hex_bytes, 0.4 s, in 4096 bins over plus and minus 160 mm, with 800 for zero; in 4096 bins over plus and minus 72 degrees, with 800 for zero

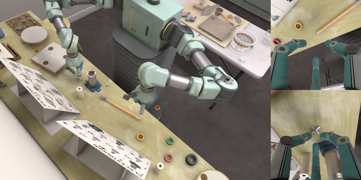R -251 921 722, 1 100 0, 100 -1 4, 24, tips 0 -20 146, 17 10 147, -17 10 147. L 113 794 450, 0 100 0, -79 0 62, 52, tips 0 34 147, 29 -17 147, -30 -17 147. Base. Camera 989, 8 83 56, 99 -10 0

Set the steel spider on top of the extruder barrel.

7FA7FB9AB8077FB801E738008367FF7C47D67FE83E7DE7FE800800800800800800A24800800800800800800800800800800800800
